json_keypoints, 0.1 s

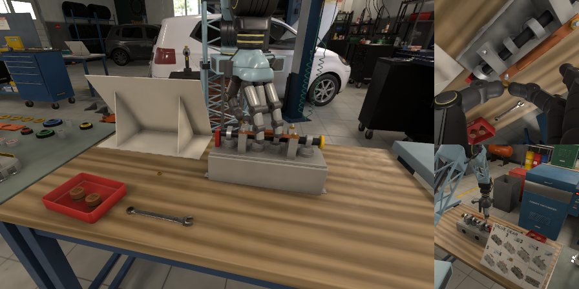R 716 -147 188, -1 -2 -100, 92 38 -1, 5, tips 0 -16 159, 30 94 176, 0 12 160, -30 96 176. Base. Camera 1221 -312 394, -87 16 -47, 18 98 0
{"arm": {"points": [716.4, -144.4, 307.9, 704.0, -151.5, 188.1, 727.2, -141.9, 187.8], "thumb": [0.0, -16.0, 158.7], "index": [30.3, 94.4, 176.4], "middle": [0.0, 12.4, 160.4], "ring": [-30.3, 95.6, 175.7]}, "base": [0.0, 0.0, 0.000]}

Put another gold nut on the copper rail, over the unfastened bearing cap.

{"arm": {"points": [717.2, -143.5, 299.8, 706.5, -148.9, 180.0, 725.0, -141.2, 179.7], "thumb": [0.0, -2.0, 149.5], "index": [30.3, 94.3, 176.5], "middle": [0.0, -9.5, 146.4], "ring": [-30.3, 95.3, 175.9]}, "base": [0.2, 0.0, 0.000]}
